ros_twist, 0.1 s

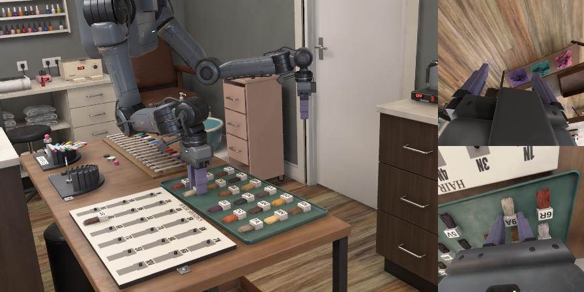R 316 -458 18, 0 0 -100, -60 80 0, 29. L 614 183 56, 0 0 -100, 0 -100 0, 94. Base. Camera 573 -1651 511, -15 94 -30, 99 14 -7

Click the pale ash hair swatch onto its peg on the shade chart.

right_twist: {linear: {x: 0.000, y: 0.000, z: 0.000}, angular: {x: 0.00, y: 0.00, z: 0.00}}
right_gripper: {position: 0.001}
left_twist: {linear: {x: 0.000, y: 0.000, z: 0.000}, angular: {x: 0.00, y: 0.00, z: 0.00}}
left_gripper: {position: 0.094}
cmd_vel: {linear: {x: 0.000, y: 0.000}, angular: {z: 0.00}}
